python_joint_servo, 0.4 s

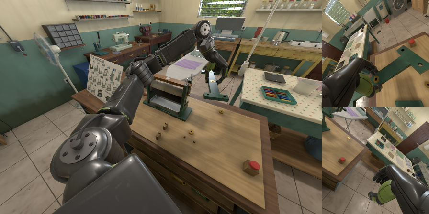R joints 139 82 -91 119 104 -93 26, 352 -328 343, 0 0 -100, 97 26 0, 34, tips 15 22 125, 21 72 125, 4 71 125, -12 72 121, -27 74 109. L joints 94 42 -64 65 100 -85 -30, 588 242 269, 0 0 -100, -56 83 0, 30, tips 15 -24 124, 23 -69 125, 6 -69 125, -10 -42 56, -22 -42 51. Torso joints 431. Base. Head 48 42. Camera 81 62 527, 50 55 -67, 74 -67 0
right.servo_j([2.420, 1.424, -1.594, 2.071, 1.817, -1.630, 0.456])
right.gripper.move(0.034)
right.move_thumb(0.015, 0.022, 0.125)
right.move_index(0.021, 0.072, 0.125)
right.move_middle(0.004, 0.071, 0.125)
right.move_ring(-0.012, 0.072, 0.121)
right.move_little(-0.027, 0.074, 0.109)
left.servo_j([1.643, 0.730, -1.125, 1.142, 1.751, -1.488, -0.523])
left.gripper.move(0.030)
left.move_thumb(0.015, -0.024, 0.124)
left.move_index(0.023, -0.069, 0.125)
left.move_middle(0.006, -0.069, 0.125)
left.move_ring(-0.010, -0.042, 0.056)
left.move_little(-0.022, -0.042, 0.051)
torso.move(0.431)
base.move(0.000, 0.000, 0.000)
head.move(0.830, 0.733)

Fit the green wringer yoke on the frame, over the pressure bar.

right.servo_j([2.421, 1.429, -1.593, 2.074, 1.817, -1.630, 0.456])
left.servo_j([1.752, 0.887, -1.168, 1.246, 1.647, -1.497, -0.217])
left.gripper.move(0.015)
left.move_thumb(0.018, -0.061, 0.109)
left.move_index(0.021, -0.048, 0.119)
left.move_middle(0.005, -0.050, 0.117)
left.move_ring(-0.010, -0.043, 0.056)
torso.move(0.432)
